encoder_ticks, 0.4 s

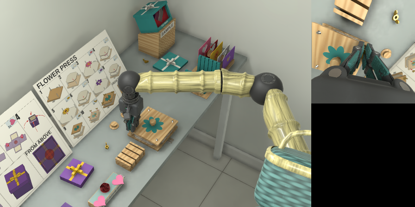R joints 95 27 85 85 95 88 -66, 833 -38 865, 0 -1 -100, 83 56 0, 7. Torso joints 528. Base. Camera -182 441 2143, 60 -35 -72, -50 -87 0
3128,2353,3014,3017,3124,3048,1300,7,528,0,0,2048

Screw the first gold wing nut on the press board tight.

3134,2352,3003,3017,3129,3040,1836,0,529,0,0,2048
